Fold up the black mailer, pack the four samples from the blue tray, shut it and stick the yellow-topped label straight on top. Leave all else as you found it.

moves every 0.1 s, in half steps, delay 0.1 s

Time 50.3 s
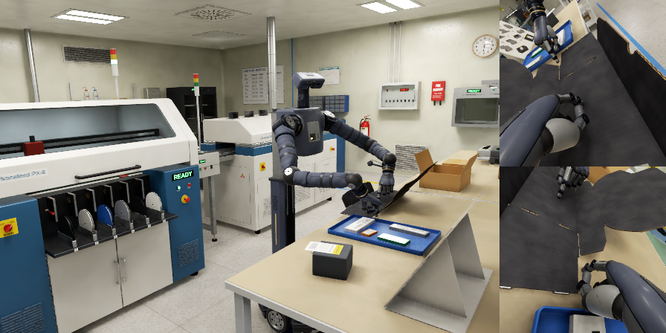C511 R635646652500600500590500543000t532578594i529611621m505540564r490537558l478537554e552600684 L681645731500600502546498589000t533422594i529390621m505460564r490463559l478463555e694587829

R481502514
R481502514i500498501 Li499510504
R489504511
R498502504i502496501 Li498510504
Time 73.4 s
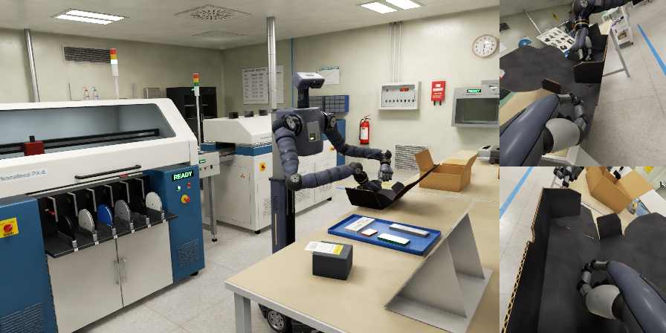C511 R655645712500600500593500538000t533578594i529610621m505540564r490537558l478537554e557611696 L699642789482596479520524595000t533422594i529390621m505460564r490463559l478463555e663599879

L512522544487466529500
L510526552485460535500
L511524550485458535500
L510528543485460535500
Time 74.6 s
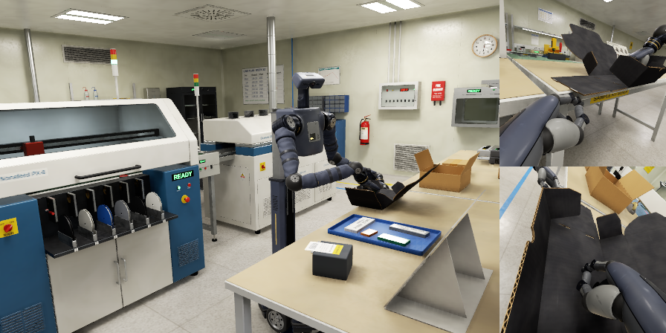C511 R655645712500600500593500538000t533578594i529610621m505540564r490537558l478537554e557611696 L695661795446560442452535580000t533422594i529390621m505460564r490463559l478463555e646613871

L502444490499508491500
L518442493499518478500e530480517
L526452489498528464500i500501501e544480504
L525456487495532456500e544486495
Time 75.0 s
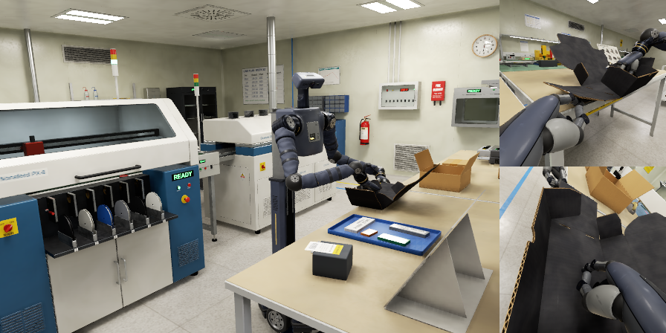C511 R655645712500600500593500538000t533578594i529610621m505540564r490537558l478537554e557611696 L696651792449567447465540585000t533422594i529391621m505460564r490463559l478463555e647611874

L520456483493530456500i500499500e535488493
L515456480491528455500
L512452477490524452500
L504446465490520452500i501498499
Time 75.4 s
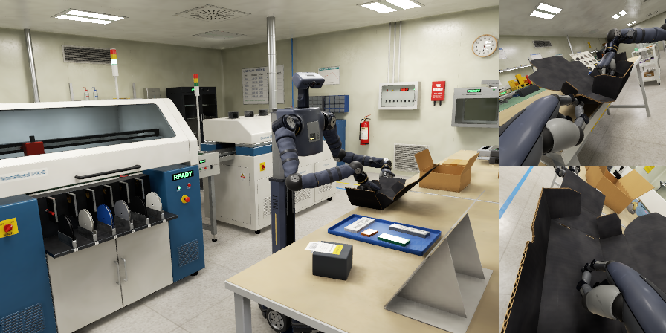C511 R655645712500600500593500538000t533578594i529610621m505540564r490537558l478537554e557611696 L700641789463580453500551586000t533422594i528391622m505460564r490463559l478463555e655608873

L493442451491516455500
L477446436496508468500
L465452424504502480500i501497499
L456468418511500489500
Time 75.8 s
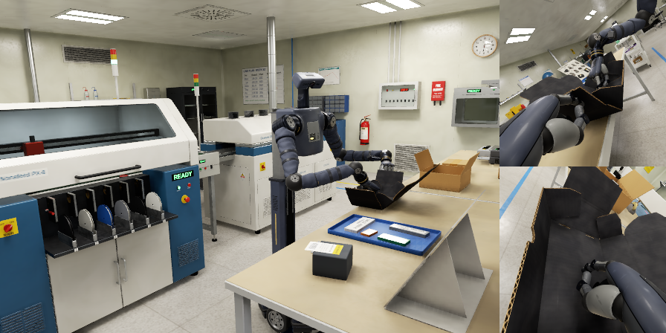C511 R655645712499600500593500538000t533578594i529610621m505540564r490537558l478537554e557611696 L697629777483586452524551583000t533422594i529391622m505460564r490463559l478463555e657607872

L452482419516502494500
L450496424518502493500
L453504432520502493500
L472506460512500497500
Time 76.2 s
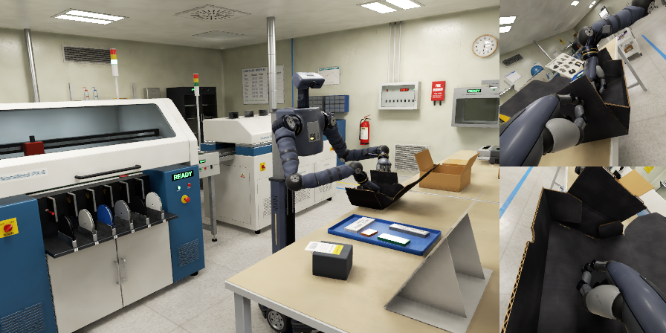C511 R655645712499600500593500538000t533578594i529610621m505540564r490537558l478537554e557611696 L687626761489593464528538588000t533422594i529390621m505460564r490463559l478463555e663607866

L495502491i500498499
L519500528495498502500
L536498554490498502500i500498499
Ri499492503 L542500566490496504500
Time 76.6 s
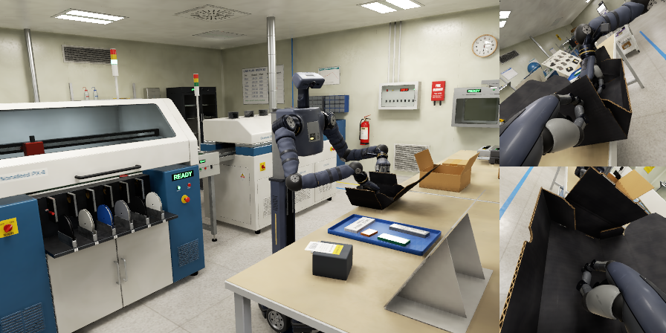C511 R655645712500600500592500538000t533578594i529610621m505540564r490537558l478537554e557611696 L687626762489593465527537589000t533422594i529389621m505460564r490463559l478463555e665607865

L544502566490494504500
L541510563492494503500
R494514498 L537518557495494502500
R493482495 L536522554497492501500i500501500
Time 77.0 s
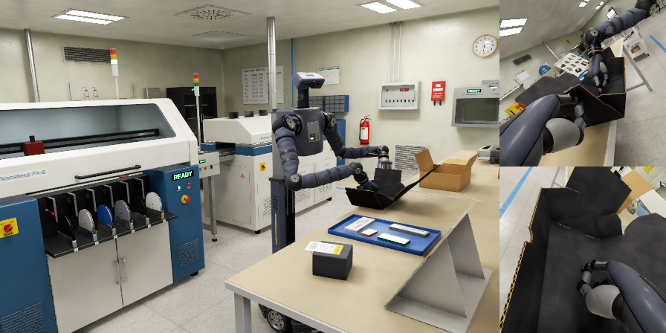C511 R655645712499600500593500538000t533578594i529610621m505540564r490537558l478537554e557611696 L695627776489590457523544587000t533422594i529389621m505460564r490463559l478463555e659604875

R492442492i499492503 L539516558500490500500
R491412490497504503500i500498501 L548482562512494497500
R483408488498514499500i501505498 L553448553527498494500
R467422480499534493500i501506497 L541434500531500494500
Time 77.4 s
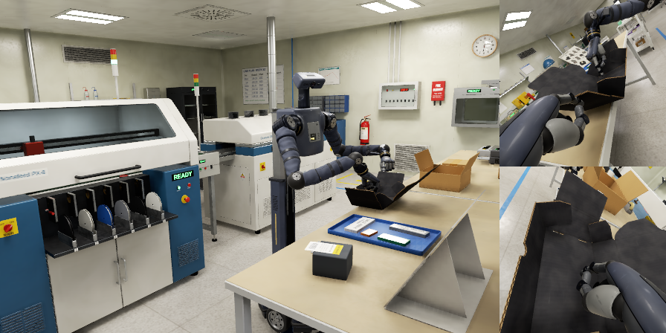C511 R653632711497600498594503535000t533578594i528604624m505540564r490537558l478537554e558608692 L705626789492592461519539590000t533422594i529390621m505460564r490463559l478463555e657601881

R455438472502554486500e445510507 L522438444533502494500
R452452469503564482500i500503499 L513440419533500494500e595462440
R458462471502568481500 L509444417529500493500e582486415
R469472476498570484500 L499466410516516498500e562510394
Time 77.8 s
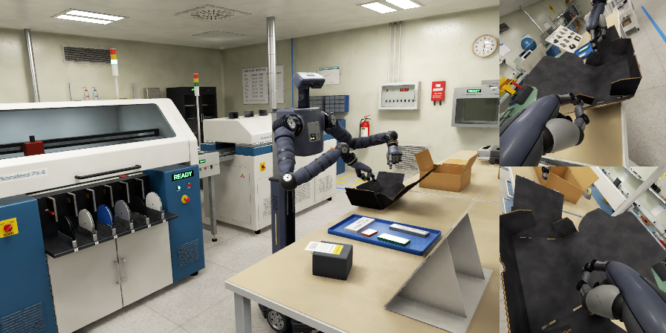C511 R644618705508600499600492495000t533578594i529610621m505540564r490537558l478537554e548609693 L710612779496599485520515597000t533422594i529390621m505460564r490463559l478463555e676589875

R479482478497570486500 L487492403503534503500
R492492479494570489500 L478504397498544504500
R498502480493568491500 L477506395498544506500
R499504487496546494500 L477504397498544506500
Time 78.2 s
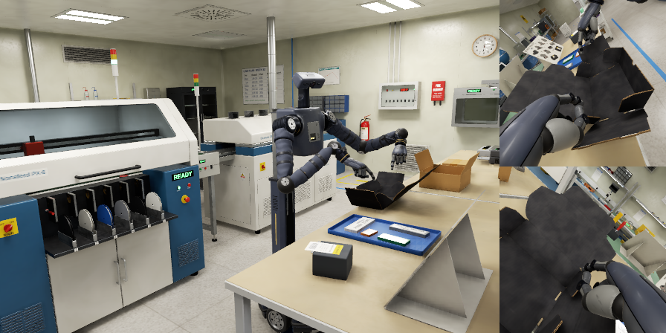C511 R641615700516598490582481446000t533578594i529610621m505540564r490537558l478537554e546615702 L707610758492599491544512589000t533422594i529390621m505460564r490463559l478463555e688592850

R500502496 L478504399498544506500
L478504399498544506500
L480504404498542506500
L486502440499526502500
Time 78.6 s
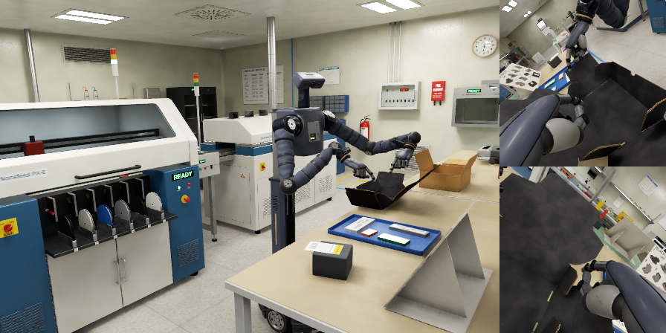C511 R641615698516598487573479435000t533578594i529610621m505540564r490537558l478537554e549618706 L702612735484598494571516569000t533422594i529390621m505460564r490463559l478463555e692590821

L495500481500508500500
hold
hold
hold
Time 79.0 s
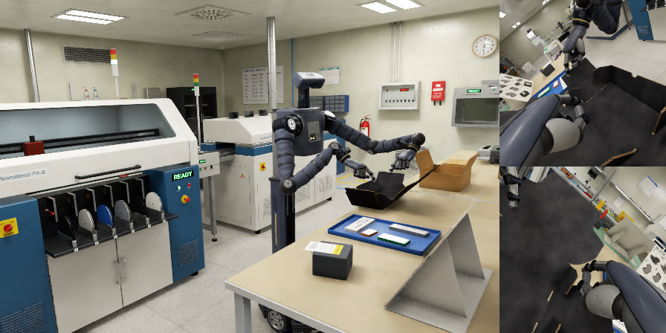C511 R641615698516598486573479435000t533578594i529610621m505540564r490537558l478537554e549618706 L701612731483598495576516563000t533422594i529390621m505460564r490463559l478463555e691587810

hold
L499500497
hold
hold
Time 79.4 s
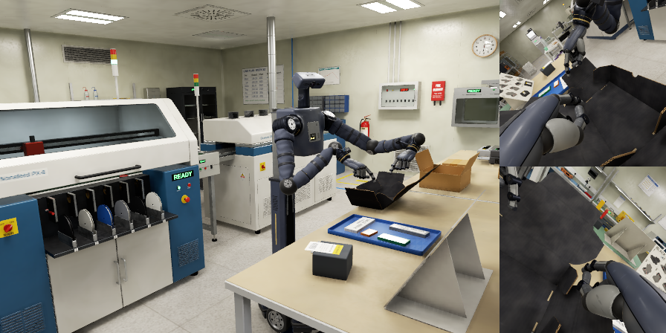C511 R641615698516598487573479435000t533578594i529610621m505540564r490537558l478537554e549618706 L701612730483598495576516563000t533422594i529390621m505460564r490463559l478463555e691587810

hold
hold
hold
R498500499t501493509i499503499m500500504r500500501 L498500499
Rt500468527i497509495m500506525r500499514l500500503
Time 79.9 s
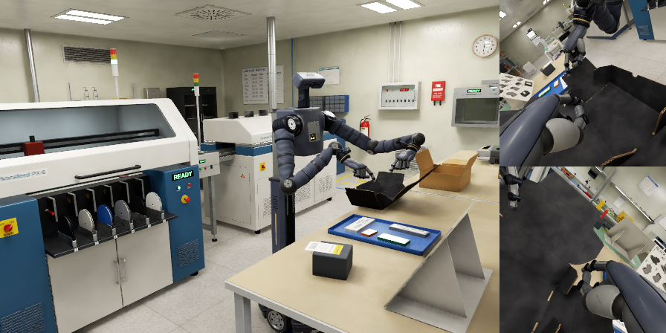C511 R641615698516598487573479435000t533578594i529610621m505540564r490537558l478537554e549618706 L701612730483598495576516563000t533422594i529390621m505460564r490463559l478463555e691587810

Rt491421529i494514490m499534547r498517544l500502527
Rt485406509i494513490m499578540r497561553l496532550
Rt487425489i496511491m499577517r497591527l491576533
Rt490458481r500572500l491579503
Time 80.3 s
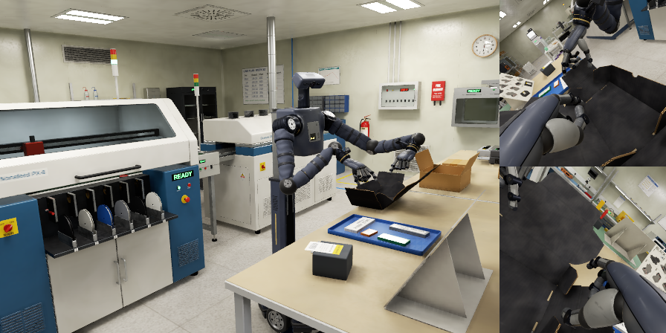C511 R641615698516598486573479435079t525506626i523624612m504576614r488556606l477541587e549618706 L701612730483598495576516563000t533422594i529390621m505460564r490463559l478463555e691587810

Rt499482487m500519493r501534489l497548483
Rt498493494m500509496r500510494l501516488
Rl501508491
Rt499499499 Lt500501501i500500501
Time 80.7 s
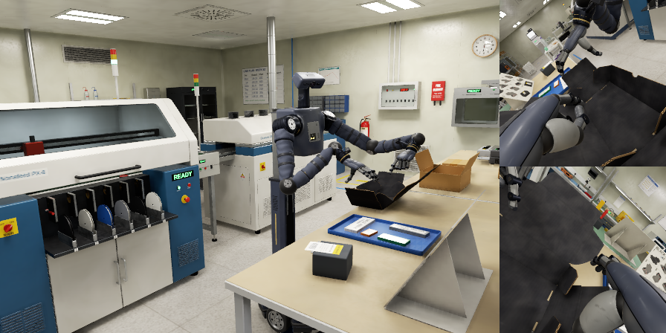C511 R641615698516598486573479435096t517464607i521630607m504628610r488629606l470620590e549618706 L701612730483598495576516563000t533422594i529390621m505460564r490463559l478463555e691587810

Rl499503496 Lt499511512i498501501m500501508r500501503
Rt497500499 Lt495535527i495503502m500495533r500503521l502505508
Rt499500500 Lt490563529i493504502m499469554r498480553l500498534
Lt486574515i495503502m499436548r497442558l496468551
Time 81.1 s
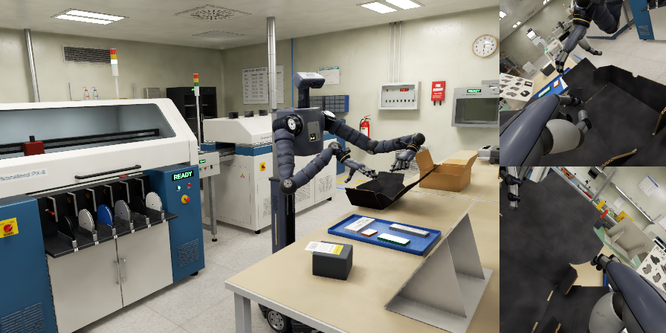C511 R641615698516598486573479435096t516463607i521630607m504630609r487630605l470623586e549618706 L701612730483598495576516563000t532435609i527391622m505462577r490465566l479465557e691587810

Lt487551503i497503502m499442525r498429535l491437538
Rt500500499 Lt492528497i499501501r499451507l493440512
Lt496511497m500488499r500482498l499469496
Lr500495499l501489495
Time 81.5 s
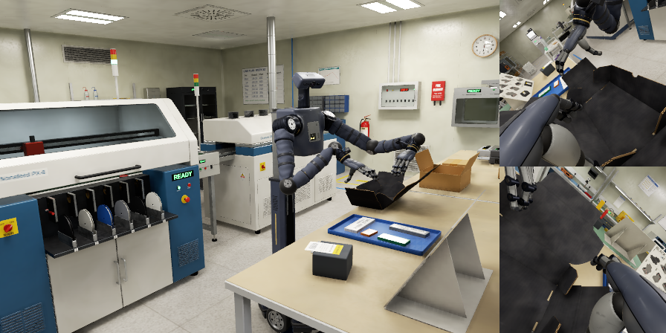C511 R641615698516598486573479435096t515464607i521630607m504630609r487630605l470624585e549618706 L701612730483598495576516563096t516507625i521394624m504398626r488398623l471409609e691587810

Ll501493496
Lt500501500
hold
hold
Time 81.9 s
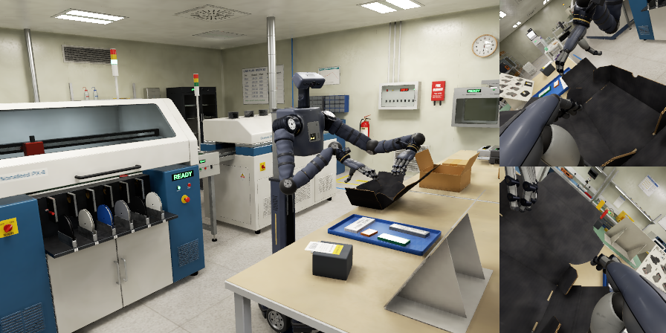C511 R641615698516598486573479435096t515464606i521630607m504630609r487630605l470624585e549618706 L701612730483598495576516563096t515512623i521394624m504393625r488393622l472397603e691587810

hold
R495506513509504493500t500505505i500494505m500494505r500496504l502495505 L493508497t500495501i500508501m500505500r500505500l500503502
R491514527520506484500 L488518493
R487518531521504481500i500494505m500494504r500495504l501497503 L496530500t500494501i500507500m500505500
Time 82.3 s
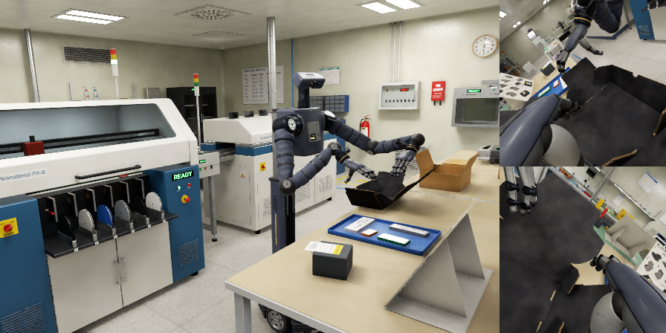C511 R640616700519598491571480433096t515466609i521627610m504627611r487628607l471620590e548618708 L700613730483598495576516563096t515509624i521400625m504396625r488397622l472397603e691587810

R487518531521504481500t500503503i500496503m500497503r500496504 L506538511t500494500i500505500m500505500r500504500l500503502
R487518529523506482500 L508530512t500494500i500506500m500505500l500504502
R489518530523506482500t500502501m500499500 L506514507t500495500i500506500m500505500r500504500
R489518530521504481500t500506503i500495502m500497501r500499500 L505506504t500494500i500506500m500505500r500504500l500502501
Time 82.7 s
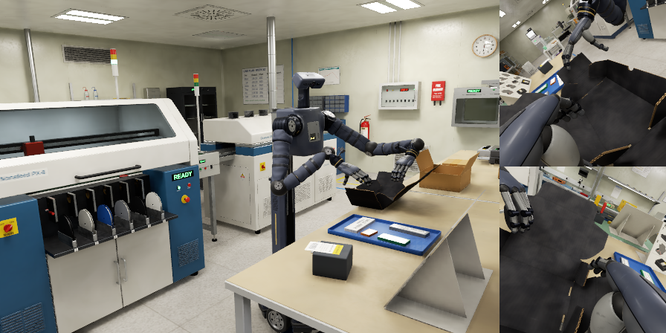C511 R638620708533594507566482427096t515470613i521622614m504623615r487624611l472617593e538621716 L701619731483598495576516563081t515501624i521408625m504403625r488401622l472402605e690590811

R487518529520504483500t500501500i500499500m500499500 L503506503t500494500i500506500m500505500r500504500l500502501
R491510516514504488500t500504502i500497501m500498501 L503506503t500494500i500506500m500505500r500504500
R498504506t500508504i500495502m500497501 L503508503t500495500i500506500m500505500r500504500l501503501
Rt500511505i500494503m500496501 L505508504t500495500i500506500m500505500r500504500l501504502
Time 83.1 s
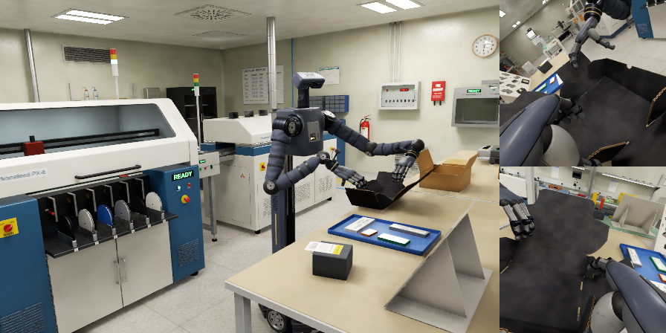C511 R636622713543589517562484423096t515474615i521618615m504620616r487623611l472617593e529622724 L701621732483598495576516563067t515494624i521416625m504409625r488406622l472404607e690590812

Rt500508504 L505508504t500495500i500505500m500505500r500504500l500502501
Rt500491496i500507497m500504499 L503506503t500495500i500505500m500505500r500504500l500507502
Rt500488494 L503506503t500496500i500505500m500505500r500504500l500508501
L503508503t500496500i500505500m500505500r500504500l500506501
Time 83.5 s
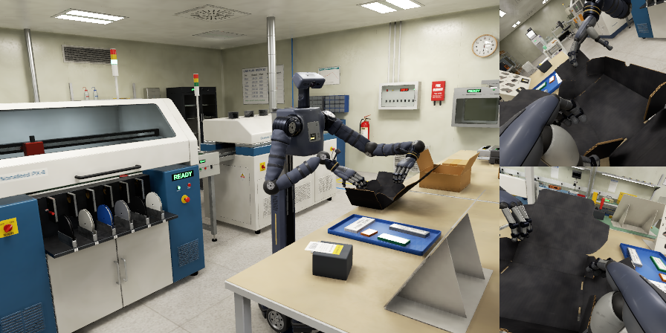C511 R637623713543589517562484423096t515477617i521618616m504620616r487623611l472617593e529622724 L702622733483598495576516563055t515488624i521422625m504416625r488412622l472411609e690590812

L503508503t500496500i500505500m500505500r500505500l500505500
L505506504i500504500m500505500r500505500l500505500
L505506504t500496500i500504500m500505500r500505500l500505500
L503506503i500504500m500505500r500505500l500505500
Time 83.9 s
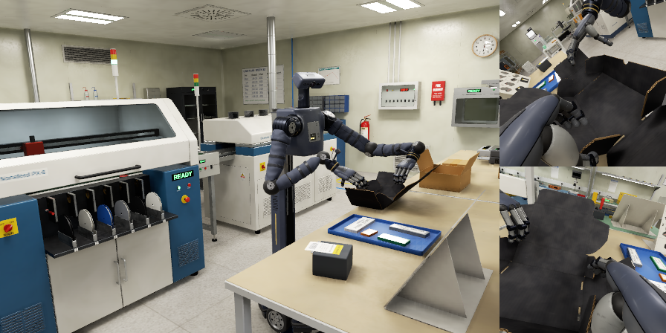C511 R637623713543589517562484423096t514472613i521621614m504622615r487623611l472617593e529622724 L703624734483598495576516563044t515484624i521428625m504422625r488418622l473419609e690590813

L503506503t500496500i500504500m500505500r500505500l500505500
L505506504t500496500i500504500m500505500r500505500l500505500
L505508504t500496500i500504500m500505500r500505500l500505500
L503508503t500496500i500504500m500505500r500505500l500505500
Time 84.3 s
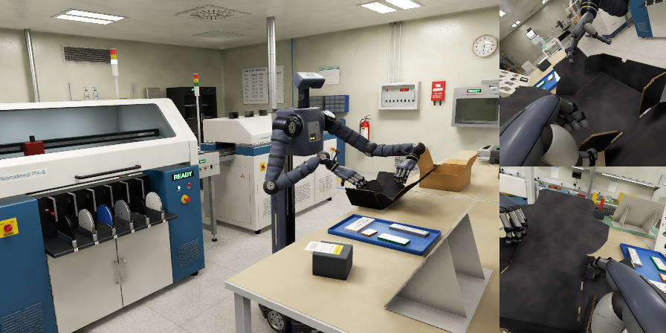C511 R637623713543589517562484423096t514472614i521621614m504622615r487623611l472617592e529622724 L704626734483598495576516563034t515480624i521434625m504428625r488424622l472425609e689591813

L503506503t500496500i500505500m500505500r500506500l500505500
L503506503t500496500i500505500m500505500r500506500l500505500
L503506503t500496500i500505500m500505500r500506500l500505500
L503504503t500496500i500505500m500505500r500506500l500505500
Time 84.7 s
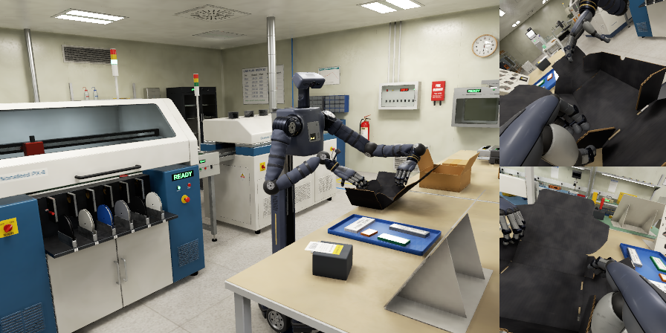C511 R637623713543589517562484423096t514472614i521621614m504622615r487623611l472617592e529622724 L705627735483598495576516563023t515475624i521439625m504435625r488431622l472432609e689591813

Lt500495500i500505500m500505500r500506500l500505500
Lt500495500i500505500m500505500r500506500l500505500
Lt500495500i500505500m500505500r500506500l500505500
Lt500495500i500505500m500505500r500506500l500505500
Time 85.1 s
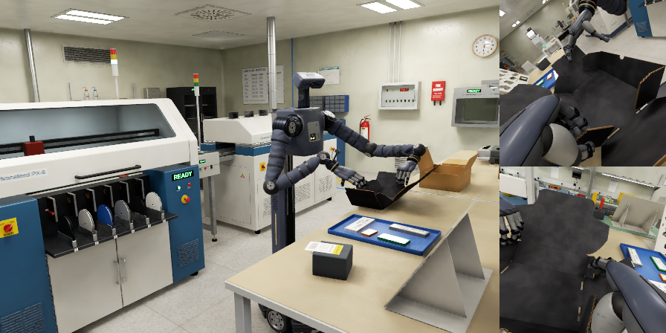C511 R637623713543589517562484423096t514472614i521621614m504622615r487623611l472617592e529622724 L705628735483598495576516563011t515469624i521446626m504441625r488439622l472438609e689591814

Lt500495500m500505500r500506500l501506500
Lt500495500m500505500r500506500l501506500
Lt500495500m500504500r500505499
Lt501488496i499508497m500502498r500507499l500506500
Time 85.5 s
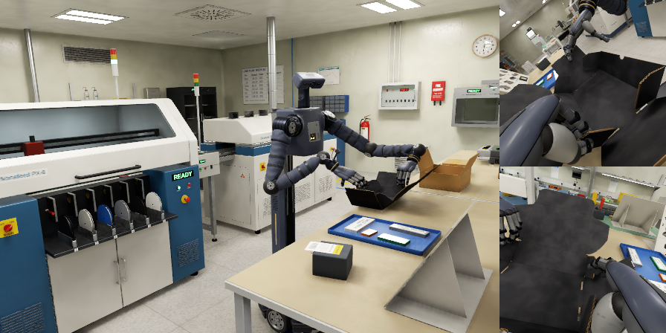C511 R637623713543589517562484423096t514472614i521621614m504622615r487623611l472617592e529622724 L705628735483598495576516563001t515464625i521449626m504447626r488447622l473446609e689591814

Lt503475489i498516493m500505496
Lt504466482i498521490m500508495r501505498
L497500501497498497500r501506497
L483502508492494483500t502465482i493522489m501508497
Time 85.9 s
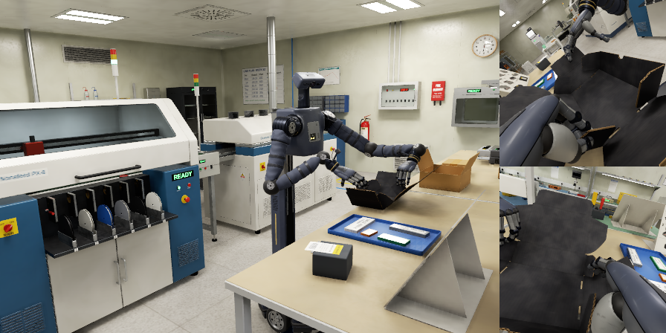C511 R637623713543589517562484423096t514472614i521621614m504622615r487623611l472617592e529622724 L705628735483598495576516563000t517462624i524450626m504449624r488450622l472451609e689591814

L470504515486488466500t503467483i496524488r501505498
L462508518479484456500
L459514520476482455500
L459520520473480456500
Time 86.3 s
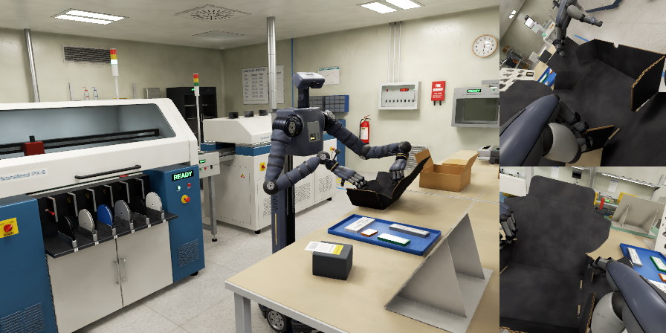C511 R636623713543589517562484423096t514472614i521621614m504622615r487623611l472617592e529622724 L699628738510598482572505569000t516462624i521450626m505450624r488451622l472451609e686598828

L462524518472480458500
L466528518470486459500
L472530521467494460500
L482526516477500473500
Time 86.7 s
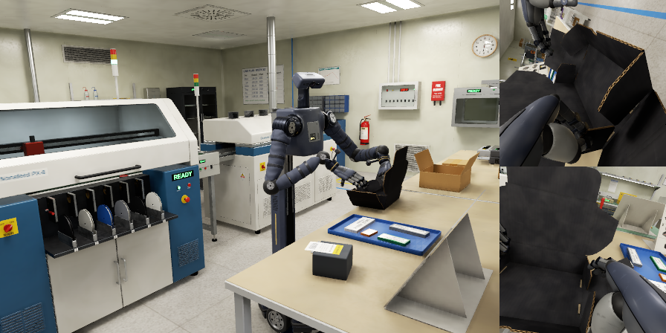C511 R636623713543589517562484423096t514472614i521621614m504622615r487623611l472617592e529622724 L692632741543583465564499577000t516462624i521450626m505450624r488451622l472451609e677605848

L493518506
L500512500498500499500
hold
hold
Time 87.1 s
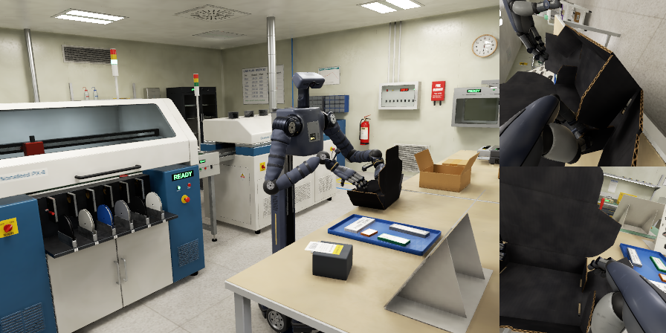C511 R636623713543589517562484423096t514472614i521621614m504622615r487623611l472617592e529622724 L691634742550576458564500577000t516462624i521450626m505450624r488451622l472451609e671607856

hold
hold
R504500502
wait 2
R505526498487500490500 L502514501
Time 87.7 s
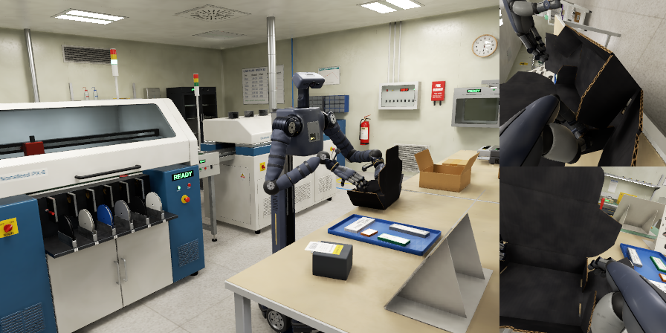C511 R637623713543589517562484423096t514472614i521621614m504622615r487623611l472617592e529622724 L691634742550576458564500577000t516462624i521450626m505450624r488451622l472451609e671607856

R508550497474500478500 L502516501
R517546492477500482500e464496528 Lm500506497
R529526482487500490500e504504502
R541508470502500501500
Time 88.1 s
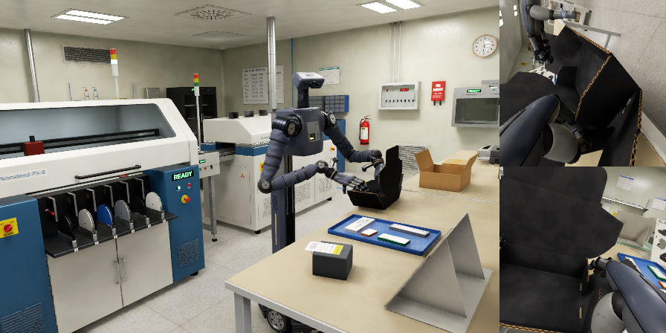C511 R640630711553585504559467427096t514472613i521621614m504622615r487623611l472617592e522622730 L691634742550576458564500577000t515462624i521450626m505450625r488451622l472451609e671607856

R545496465515500511500
R538498466521500518500
R531508474523500518500
R521514485521500518500t502500500
